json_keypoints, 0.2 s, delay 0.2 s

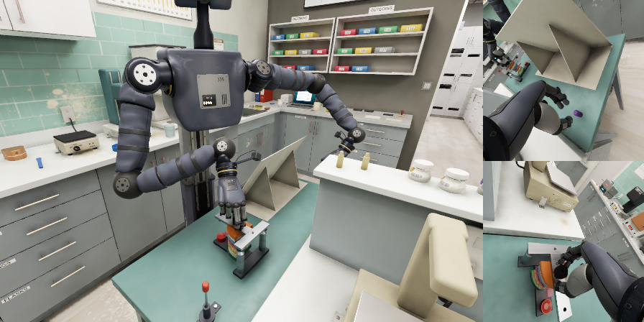R 394 -80 130, 0 0 -100, 95 -32 0, 33, tips 15 22 124, 24 71 126, 6 70 124, -10 43 56, -22 42 51. L 291 495 86, 0 0 -100, 33 95 0, 23, tips 15 -28 124, 24 -66 126, 6 -66 125, -10 -40 66, -21 -39 59. Base. Camera 867 -377 566, -77 51 -39, 55 84 1
{"right": {"points": [394.2, -79.5, 250.1, 369.1, -71.3, 130.1, 419.3, -88.0, 130.1], "thumb": [14.6, 22.3, 124.3], "index": [24.0, 70.9, 125.5], "middle": [6.4, 69.5, 124.4], "ring": [-10.3, 43.0, 55.6], "little": [-21.9, 41.5, 50.6]}, "left": {"points": [291.1, 495.2, 205.7, 297.7, 515.9, 85.7, 283.6, 475.0, 85.6], "thumb": [15.3, -27.8, 124.1], "index": [23.6, -66.3, 125.8], "middle": [6.1, -65.9, 125.2], "ring": [-9.9, -40.4, 66.1], "little": [-21.1, -39.2, 59.4]}, "base": [0.0, 0.0, 0.000]}

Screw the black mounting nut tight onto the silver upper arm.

{"right": {"points": [393.1, -80.0, 252.7, 367.4, -87.5, 132.7, 419.5, -73.8, 132.8], "thumb": [14.8, 22.5, 124.4], "index": [24.0, 72.4, 125.5], "middle": [6.4, 70.5, 124.4], "ring": [-9.3, 40.0, 58.6], "little": [-20.9, 39.5, 55.6]}, "left": {"points": [291.3, 494.9, 205.8, 297.9, 515.6, 85.9, 283.8, 474.8, 85.8], "thumb": [15.4, -27.6, 124.1], "middle": [6.1, -66.0, 125.2], "ring": [-10.0, -40.6, 66.0], "little": [-21.4, -39.1, 58.9]}}
